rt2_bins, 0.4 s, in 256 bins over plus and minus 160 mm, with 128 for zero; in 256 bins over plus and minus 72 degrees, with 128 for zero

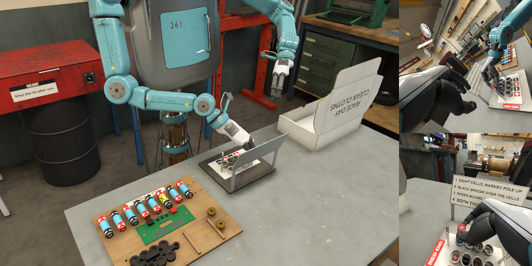R 452 18 947, 8 55 -83, 99 -15 0, 6, tips 15 32 124, 15 62 125, 7 44 63. L 415 164 1084, 24 -31 -92, -56 73 -39, 30, tips 15 -24 124, 24 -69 125, 6 -69 125. Base. Camera 994 -622 1557, -66 51 -55, 61 79 0

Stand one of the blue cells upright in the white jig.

0 128 128 127 129 129 127 242 127 113 133 126 144 134 128 127 128 128 128 128 128 128 128 175 128 128 128 128 128 128 128 128 128 128 128 128
